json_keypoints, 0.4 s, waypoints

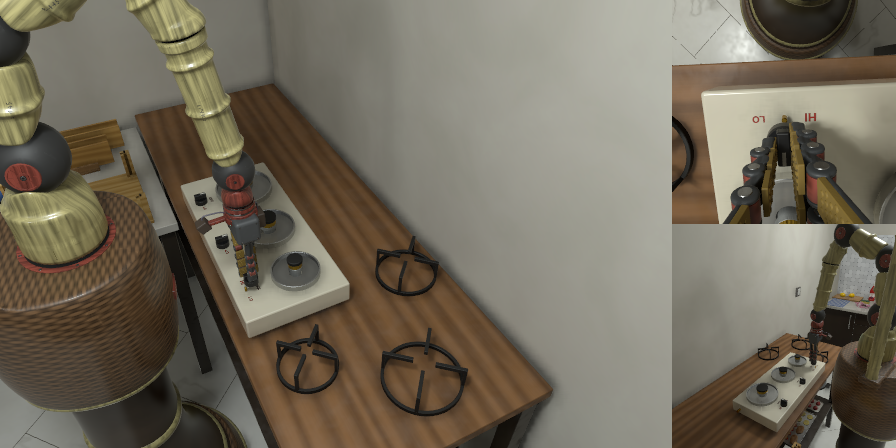R 371 -14 131, 0 0 -100, -19 98 0, 11. Base. Camera 339 -890 1008, 20 73 -66, 96 -27 -1
{"arm": {"points": [371.0, -14.1, 250.7, 373.7, -29.2, 130.7, 367.8, 1.1, 130.7]}, "base": [0.0, 0.0, 0.000]}

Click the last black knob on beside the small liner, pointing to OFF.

{"arm": {"points": [365.7, -14.8, 249.0, 367.3, -24.7, 129.0, 363.4, -4.7, 129.0]}, "base": [-0.1, 0.0, 0.000]}
